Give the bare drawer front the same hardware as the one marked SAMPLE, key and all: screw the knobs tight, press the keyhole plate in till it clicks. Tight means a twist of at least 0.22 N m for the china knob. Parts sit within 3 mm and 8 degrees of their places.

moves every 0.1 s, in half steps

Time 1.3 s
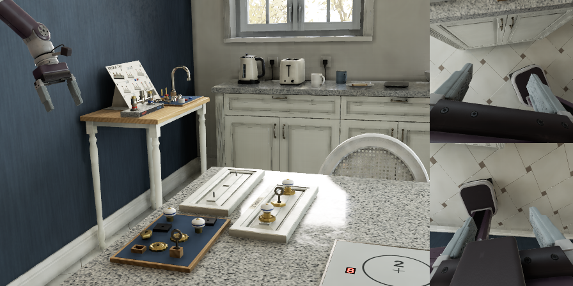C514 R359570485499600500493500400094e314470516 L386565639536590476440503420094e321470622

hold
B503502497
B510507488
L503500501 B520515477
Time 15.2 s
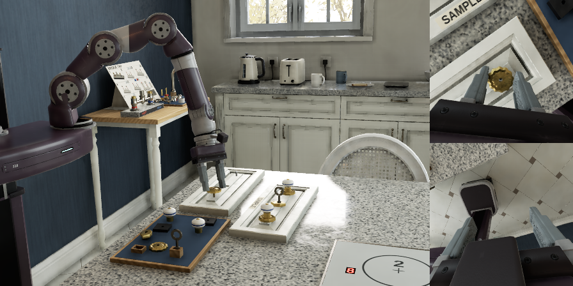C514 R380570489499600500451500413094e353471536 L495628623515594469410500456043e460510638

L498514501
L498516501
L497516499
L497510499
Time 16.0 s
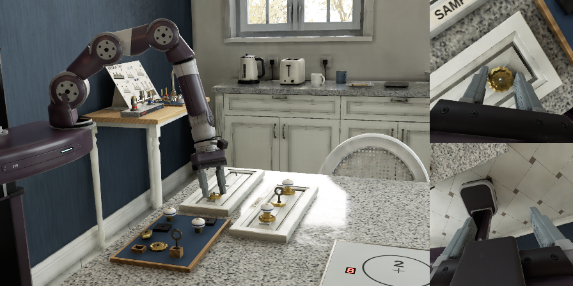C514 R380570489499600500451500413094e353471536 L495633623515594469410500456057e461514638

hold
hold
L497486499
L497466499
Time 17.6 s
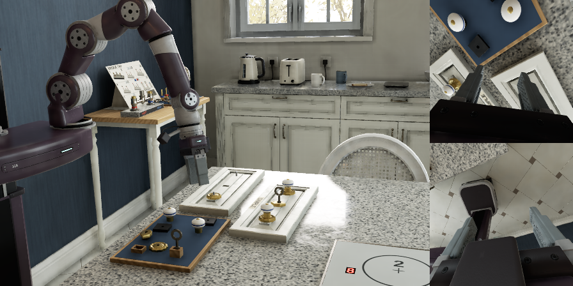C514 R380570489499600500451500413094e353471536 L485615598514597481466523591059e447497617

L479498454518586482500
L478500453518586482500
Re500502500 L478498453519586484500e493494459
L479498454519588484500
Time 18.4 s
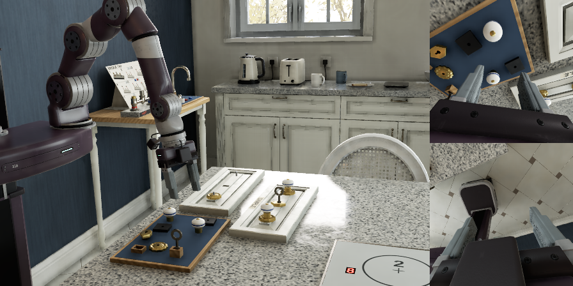C514 R380570488499600500451500413094e353471536 L477615577519598490583490554059e442495600

L481498454522588487500
L481498454522588487500
L481498454523588488500
L481498454523588488500
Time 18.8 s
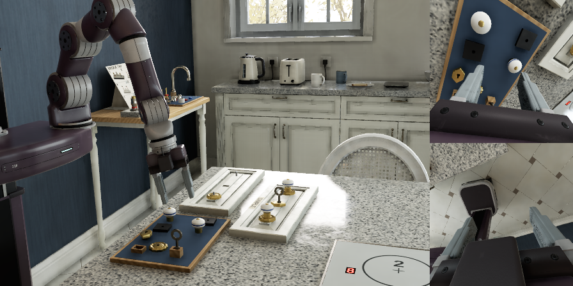C514 R380570488499600500451500413094e353471536 L473615566522597493597477488059e436497592

L482498451523586488500
L480498452523586488500
L480498452523586488500
L480498452525586487500
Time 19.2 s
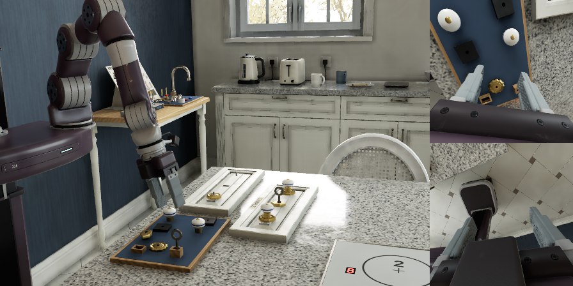C514 R380570488499600500451500413094e353471536 L468615555527596495566478428059e432498585

L482496451528586488500
L482496451528586488500
L484504454526580489500
L485516461524572490500
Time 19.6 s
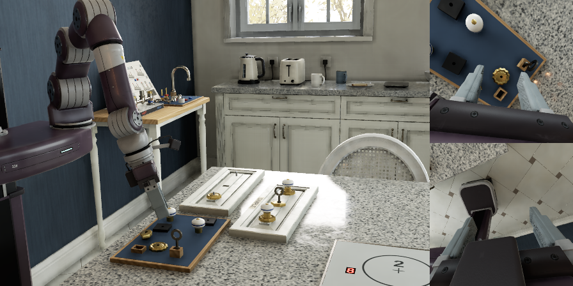C514 R380570488499600500451500413094e353471536 L465616546532595496515491402059e428501577

L487526470519552493500
L492532484509528496500
L497526495502512499500
hold
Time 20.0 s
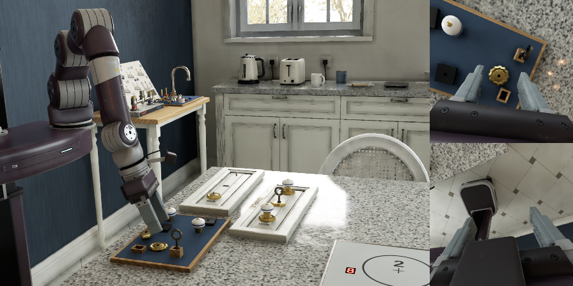C514 R380570488499600500451500413094e353471536 L463622541534594496488500401059e427506572

L499502503
L499498503
hold
L499506503
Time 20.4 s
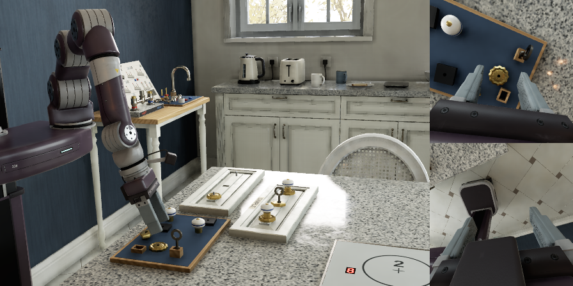C514 R380570488499600500451500413094e353471536 L463622541534594496489500401059e427507572

L496522504
L496536504
L496544502
L496542502
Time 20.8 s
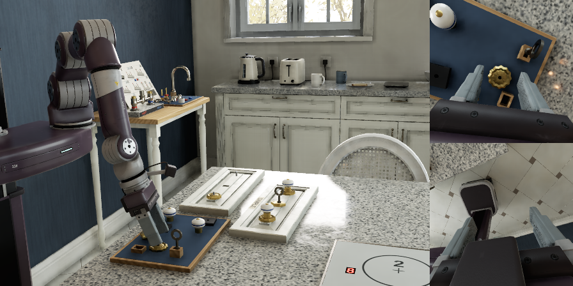C514 R380570488499600500451500413094e353471536 L463631542534594496489500401059e428513570

L498532501
L499518503499500498500
hold
hold
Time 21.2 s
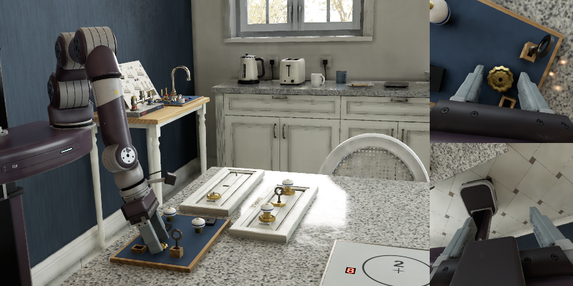C514 R380570488499600500451500413094e353471536 L463635542534594496489500401059e429517569

hold
L498500501500500500478
hold
L499498503
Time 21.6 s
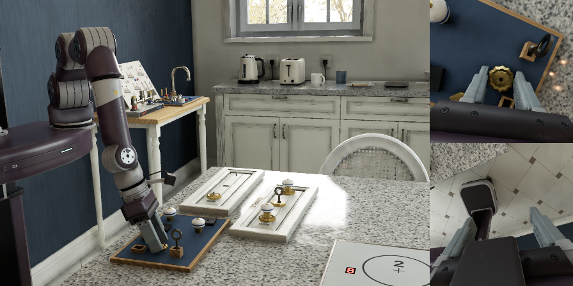C514 R380570488499600500451500413094e353471536 L462635541534594496489500401044e429517569

hold
L499494503
L499482503500500500492
L499468503
L501464502
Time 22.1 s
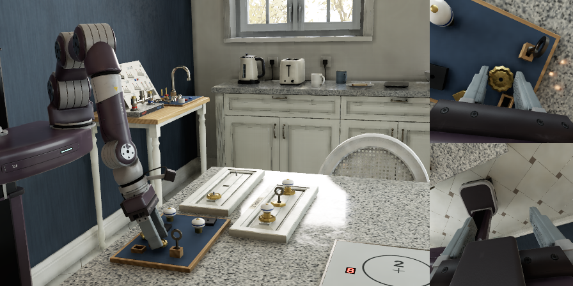C514 R380570488499600500451500413094e353471536 L462631542534594496489500401044e428514570

L499468503
L499480503
hold
hold
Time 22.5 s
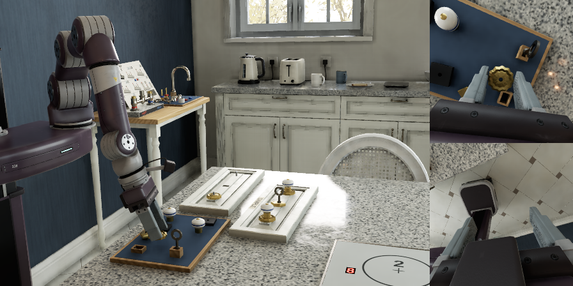C514 R380570488499600500451500413094e353471536 L462627542534594496489500401044e428510571

hold
L500476504500498500500
L502452513500496500500
L512440541500490500500
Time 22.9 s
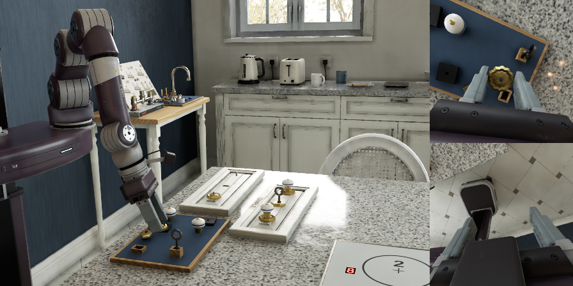C514 R380570488499600500451500413094e353471536 L463621543535594497491500400044e427506572

L524442571501482502500
L536462598499472503500
L543486617500466500500
L545498625502464499500
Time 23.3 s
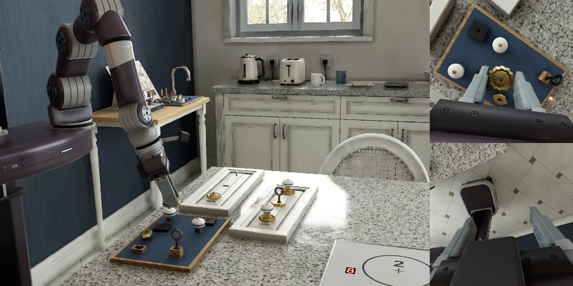C514 R380570488499600500451500413094e353471536 L471614564534594503512499401044e431498584

L546498627502464499500
L544498628502464499500
L541498627500464500500
L541498627500462500500
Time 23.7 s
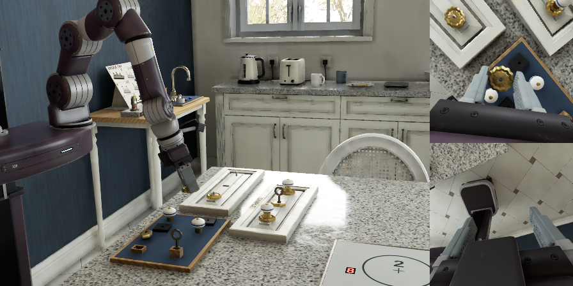C514 R380570488499600500451500413094e353471536 L481614591531594511537499407044e438497598

L543498626503462501500
L543498626503462501500
L543498626502462499500
L542498624504462498500
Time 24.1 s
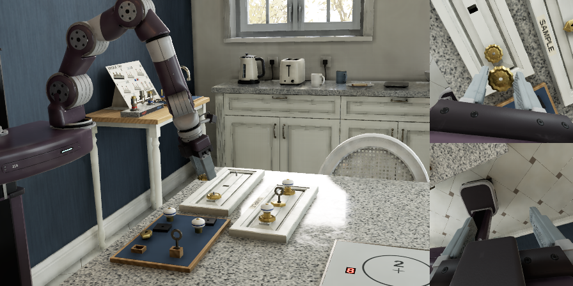C514 R380570488499600500451500413094e353471536 L491615617526595520562500421044e446497612

L542496624504464498500
L542496624502464499500
L542496624502466499500
L542498624504468498500
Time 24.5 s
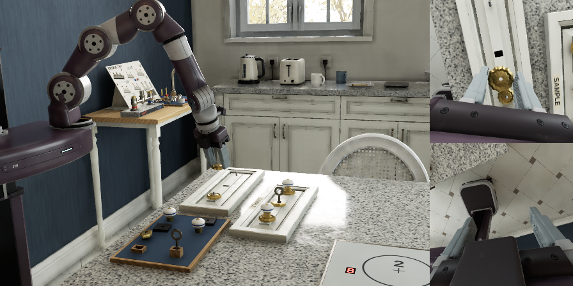C514 R380570489499600500451500413094e353471536 L500615643520594526580500439044e453499627

L541498622504470498500
L541496622502472499500
L540498621501474497500
L535516606503478496500
